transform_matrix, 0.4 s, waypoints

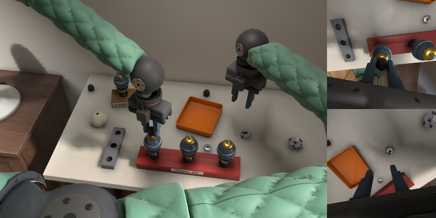R 730 -431 152, 0 0 -100, -41 -91 0, 39. L 540 -196 155, 0 0 -100, -22 -98 0, 24. Base. Camera -78 -430 913, 67 21 -71, 28 -96 -2
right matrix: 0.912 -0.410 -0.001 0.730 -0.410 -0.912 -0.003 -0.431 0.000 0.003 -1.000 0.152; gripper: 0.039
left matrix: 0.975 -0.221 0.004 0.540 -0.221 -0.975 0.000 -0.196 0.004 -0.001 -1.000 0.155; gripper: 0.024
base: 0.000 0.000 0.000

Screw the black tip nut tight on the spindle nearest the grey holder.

right matrix: 0.912 -0.410 -0.001 0.730 -0.410 -0.912 -0.003 -0.431 0.000 0.003 -1.000 0.153
left matrix: 0.417 -0.909 0.001 0.540 -0.909 -0.417 -0.002 -0.196 0.002 0.000 -1.000 0.154; gripper: 0.014
